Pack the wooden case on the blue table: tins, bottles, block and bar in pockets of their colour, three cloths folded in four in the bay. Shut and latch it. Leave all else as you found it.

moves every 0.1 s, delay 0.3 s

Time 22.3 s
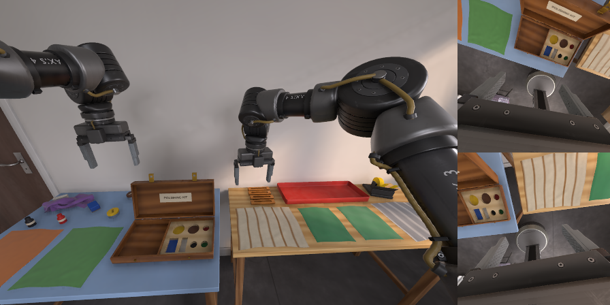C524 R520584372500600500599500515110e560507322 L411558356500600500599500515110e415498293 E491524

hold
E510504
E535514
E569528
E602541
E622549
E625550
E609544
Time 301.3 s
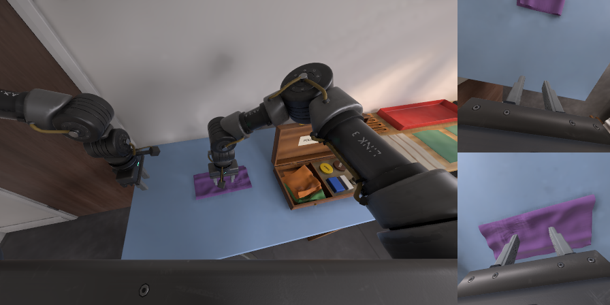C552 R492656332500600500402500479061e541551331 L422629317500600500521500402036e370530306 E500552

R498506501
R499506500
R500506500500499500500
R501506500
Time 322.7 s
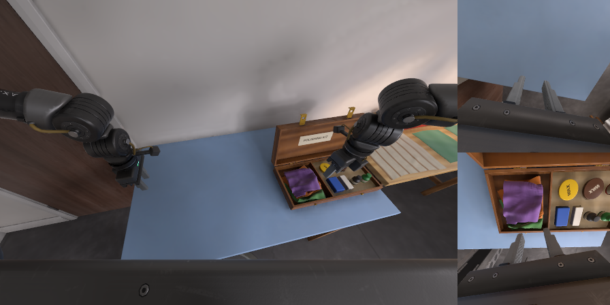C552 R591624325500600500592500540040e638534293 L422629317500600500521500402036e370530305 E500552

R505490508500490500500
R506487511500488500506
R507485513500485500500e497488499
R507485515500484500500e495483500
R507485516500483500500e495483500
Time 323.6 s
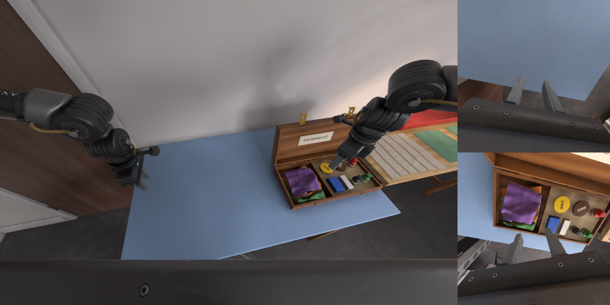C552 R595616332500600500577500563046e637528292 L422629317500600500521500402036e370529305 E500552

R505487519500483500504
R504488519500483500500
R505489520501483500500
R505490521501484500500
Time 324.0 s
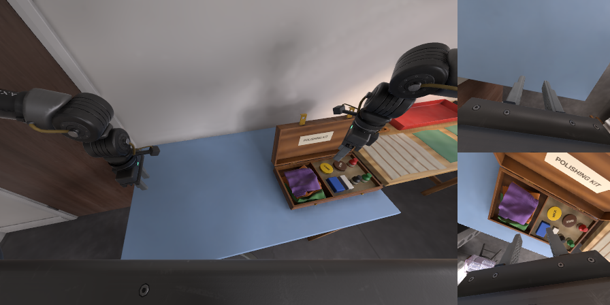C552 R597610339500600500559501581054e634525294 L422628317500600500521500402036e370529305 E500552

R505490521501484499504
R504489522501483499500e487489509
R503489523502483500500
R502490525502483500500
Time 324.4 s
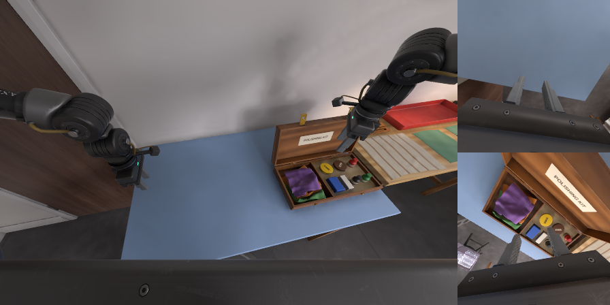C552 R599607346499600500542500591054e632523296 L422629317500600500521500402036e370529305 E500552

R502491526502483500503
R502493527502483499500
R501493528502484500500
R499495528502484500500
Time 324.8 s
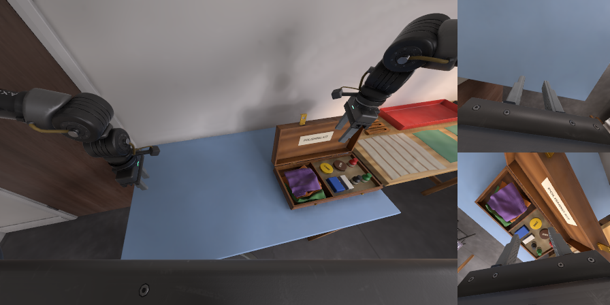C552 R600602355499600501521499598058e627519300 L422628317500600500521500402036e370529305 E500552

R498497529503484500500
R497503533503485499500
R496509535504487500500
R495517529503491500500
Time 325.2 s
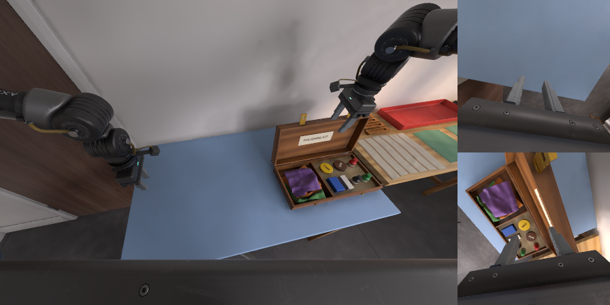C552 R600600365499600503499497600061e620518305 L422628317500600500521500402036e370529305 E500552

R497522518503494500500
R499526508
R501525502
R500522500
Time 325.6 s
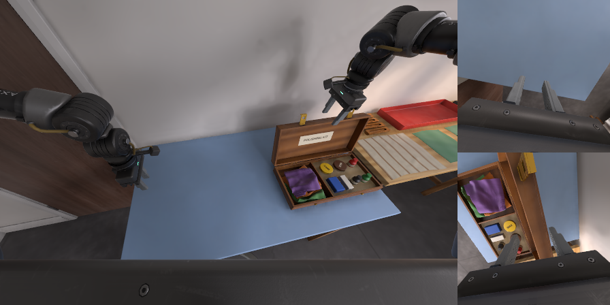C552 R599604378498600507481493598061e612522314 L422629317500600500521500402036e370529305 E500552

R500516500
R499509500
hold
hold
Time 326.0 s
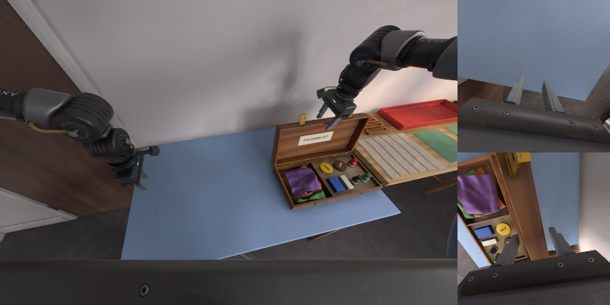C552 R599613380498600508479491597061e612527315 L422628317500600500521500402036e370529305 E500552

R500500500
hold
hold
R500499499500500500497
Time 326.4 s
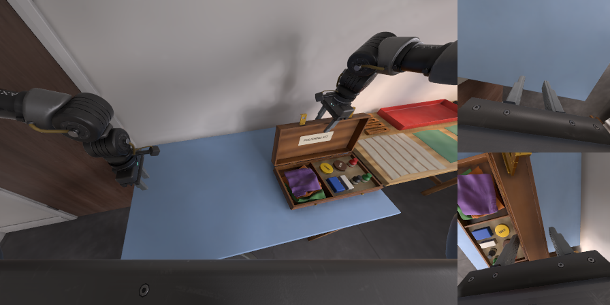C552 R599614379498600509480491597061e613528315 L422628317500600500521500402036e370529305 E500552

R501499497500500500494
R501498495
R501498494501500500497
R501498493
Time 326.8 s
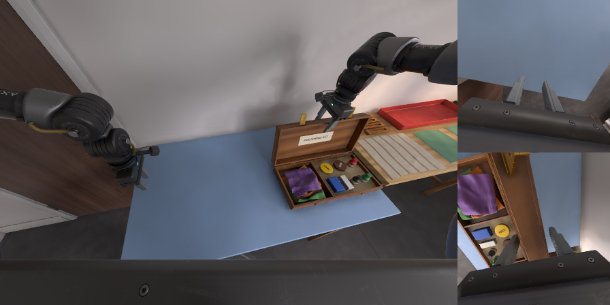C552 R599614379498600508480491597055e613528315 L422628317500600500521500402036e370529305 E500552

R502498492502500500497
R502497490502500501500
R502497490502500501500
R503497489502500501500
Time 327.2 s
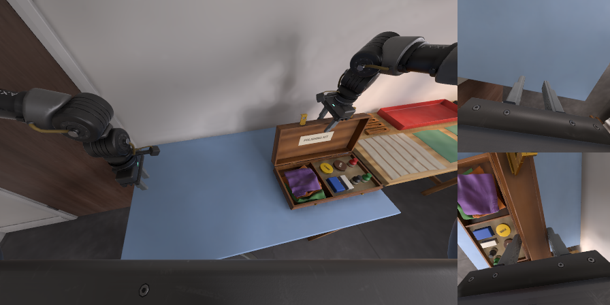C552 R599614378498600510479490597052e615527313 L422628317500600500521500402036e370529305 E500552

R503497488503500500500
R503497487503500501500
R503497486503500501500
R503498484503500501500
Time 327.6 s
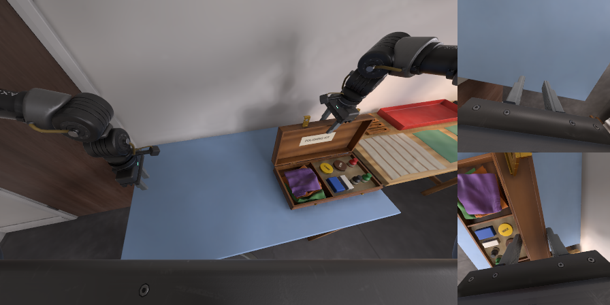C552 R600613374497599512479487597050e620526309 L422628317500600500521500402036e370529305 E500552

R503499483503500501500
R503499483504500501500
R503499483505500501500
R503499482506500501500
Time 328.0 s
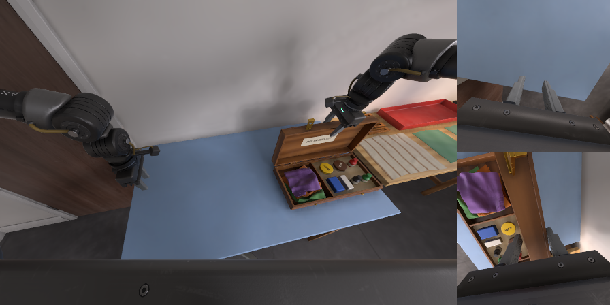C552 R601612368496598517480482596049e629527302 L422628317500600500521500402036e370529305 E500552

R504500482506500501500
R504500482506500502500
R504501483506500502500
R503502483507500502500
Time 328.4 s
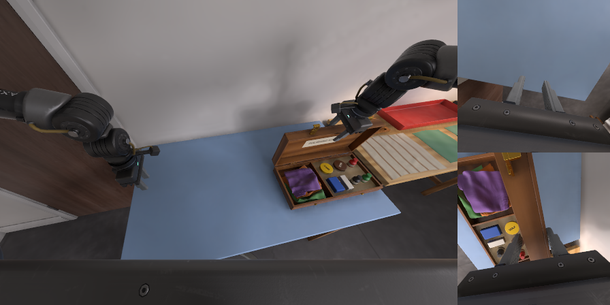C552 R602611362495597524480476595049e636528293 L422628317500600500521500402036e370529305 E500552

R503503483508500502500
R503503483509500502500
R504504483509500502500
R503504484509500502500
